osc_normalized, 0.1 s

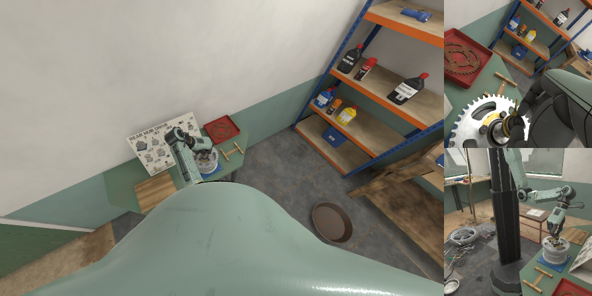R 577 76 196, 0 0 -100, 33 -94 0, 9, tips 21 36 128, 24 75 131, 8 53 76, -14 50 68. Base. Head -3 58. Camera 99 -3 992, 53 -3 -85, -5 -100 0

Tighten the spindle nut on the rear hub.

[0.003, -0.002, -0.004, -0.001, 0.001, 0.249, 0.74, 0.000, -0.011, 0.003, -0.003, 0.009, 0.000, 0.000, 0.000, 0.000, 0.000, 0.000, 0.000, 0.000, 0.000, 0.000, 0.000, 0.000]
